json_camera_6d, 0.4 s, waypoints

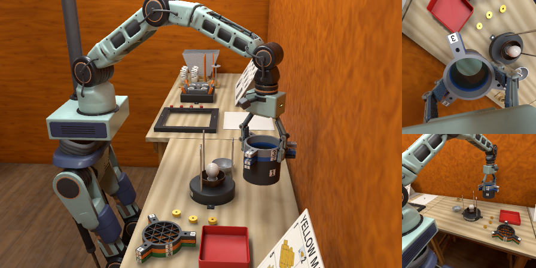R 180 51 1154, 1 92 40, -79 -24 57, 107. Base. Camera 718, -1 -92 -39
{"arm": {"position": [0.180, 0.051, 1.154], "rotation": [-0.618, 0.316, -0.720, -0.786, -0.240, 0.569], "gripper": 0.107}, "base": [0.000, 0.000, 0.000]}

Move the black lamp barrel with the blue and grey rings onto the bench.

{"arm": {"position": [0.190, 0.128, 1.177], "rotation": [-0.618, 0.317, -0.720, -0.786, -0.236, 0.571], "gripper": 0.098}, "base": [0.000, 0.000, 0.000]}
